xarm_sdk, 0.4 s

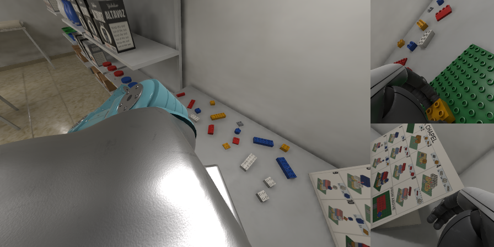R 469 -301 237, 0 0 -100, 96 29 0, 51, tips 15 14 124, 21 80 125, 4 79 125. L 2 643 26, 0 -1 -100, -100 -9 0, 25, tips 15 -27 124, 23 -67 125, 6 -67 125. Base. Head 78 49. Camera 91 75 583, 14 65 -75, 98 -21 0
right.set_servo_cartesian([469.4, -301.4, 237.5, 180.0, 0.0, 106.8])
right.set_gripper_position(448)
right.move_thumb(14.7, 13.8, 124.5)
right.move_index(20.9, 79.7, 125.3)
right.move_middle(4.2, 79.1, 125.3)
left.set_servo_cartesian([2.2, 642.8, 26.0, -179.8, -0.4, -84.6])
left.set_gripper_position(223)
left.move_thumb(14.8, -26.5, 124.1)
left.move_index(23.0, -66.6, 125.2)
left.move_middle(6.0, -66.7, 124.9)
base.move(0.0, 0.0, 0.0)
head.move(77.9, 48.6)

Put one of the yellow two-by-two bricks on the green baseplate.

right.set_servo_cartesian([469.3, -300.4, 238.2, 180.0, 0.0, 106.8])
right.set_gripper_position(453)
right.move_thumb(14.6, 13.0, 124.0)
right.move_index(20.9, 80.2, 125.4)
right.move_middle(4.2, 79.3, 125.3)
left.set_servo_cartesian([2.3, 642.8, 26.1, -180.0, -0.6, -84.4])
left.set_gripper_position(230)
left.move_thumb(14.8, -25.1, 124.3)
left.move_index(22.8, -67.8, 125.3)
left.move_middle(6.1, -67.8, 124.9)
base.move(0.0, 0.1, 0.0)
